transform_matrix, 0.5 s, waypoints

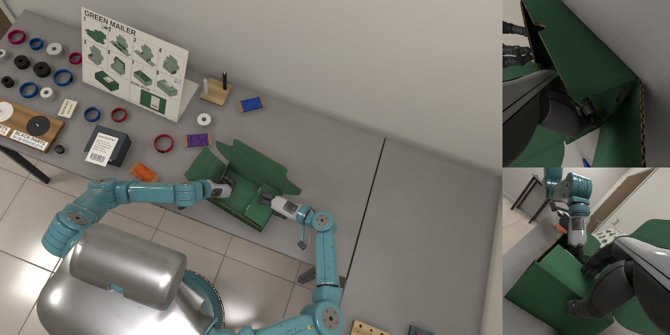R 518 -104 79, -1 45 -89, -3 89 45, 51, tips 15 14 124, 21 79 126, 4 80 125. L 518 92 34, 65 37 -66, -33 93 18, 0, tips 15 -41 124, 22 -53 119, 4 -53 116. Base. Camera 146 -209 1381, 32 17 -93, 58 -81 5
right matrix: -0.999 -0.034 -0.015 0.518 -0.037 0.892 0.450 -0.104 -0.002 0.450 -0.893 0.079; gripper: 0.051; thumb: 0.015 0.014 0.124; index: 0.021 0.079 0.126; middle: 0.004 0.080 0.125
left matrix: -0.682 -0.332 0.652 0.518 -0.102 0.925 0.365 0.092 -0.725 0.183 -0.665 0.034; gripper: 0.000; thumb: 0.015 -0.041 0.124; index: 0.022 -0.053 0.119; middle: 0.004 -0.053 0.116
base: 0.000 0.000 0.000

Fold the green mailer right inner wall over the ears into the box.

right matrix: -0.999 -0.036 -0.008 0.517 -0.037 0.966 0.255 -0.099 -0.001 0.255 -0.967 0.069; thumb: 0.014 0.015 0.125; middle: 0.004 0.079 0.126
left matrix: -0.678 -0.334 0.655 0.518 -0.101 0.925 0.367 0.092 -0.728 0.182 -0.660 0.033; thumb: 0.022 -0.074 0.106; index: 0.020 -0.038 0.111; middle: 0.005 -0.042 0.109
base: 0.000 0.000 0.001
